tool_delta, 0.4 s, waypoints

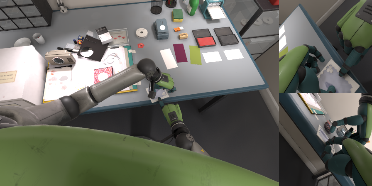R 141 704 216, 11 87 48, -39 -40 83, 0, tips 32 78 94, 28 113 120, 6 40 64, -10 38 59, -22 37 55. L 116 658 293, -8 100 1, -100 -8 -4, 41, tips 15 -8 117, 15 -86 118, 6 -44 74, -10 -41 66, -21 -39 59. Camera 681, 0 92 40, 100 0 0

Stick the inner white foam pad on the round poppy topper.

R501497505502500499500t500500500i502489504m500500500r500500500l501500501 L500500500500500500501t500500500i499500500m500501501r500500500l501500500
